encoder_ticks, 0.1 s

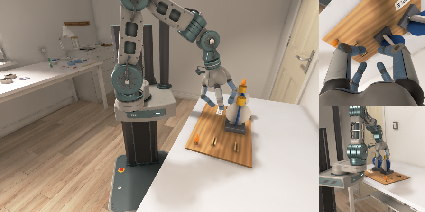R joints 7 -98 2 124 5 35 19, 247 362 178, 7 32 -94, 36 87 33, 51, tips 0 -35 157, 35 0 157, 0 35 158, -35 0 157. Torso joints 575. Base. Camera 846 27 503, -88 10 -47, 12 99 -1
2129,934,2076,3460,2110,2441,2264,51,0,-35,157,35,0,157,0,35,158,-35,0,157,575,0,0,2048

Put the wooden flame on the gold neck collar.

2156,934,2063,3503,2097,2413,2147,51,0,-36,157,36,0,157,0,35,157,-35,0,157,575,0,0,2048
